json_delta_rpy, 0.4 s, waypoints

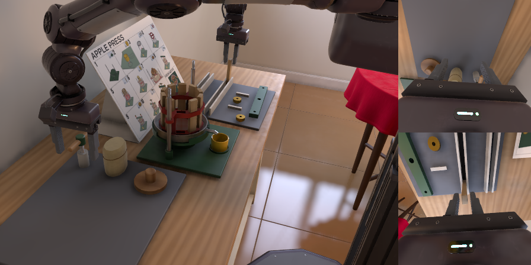R 503 -461 121, 0 1 -100, 100 6 0, 24. L 602 299 154, 0 0 -100, 99 17 0, 74. Base. Camera 99 827 663, 31 -78 -55, -92 -40 5

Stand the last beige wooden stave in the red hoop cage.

{"right": {"position": {"x": -0.1, "y": 0.2, "z": -6.2}, "rotation": {"roll": 0.0, "pitch": -0.1, "yaw": 0.0}, "grip": 0.08}, "left": {"position": {"x": -0.1, "y": 0.0, "z": 0.1}}}
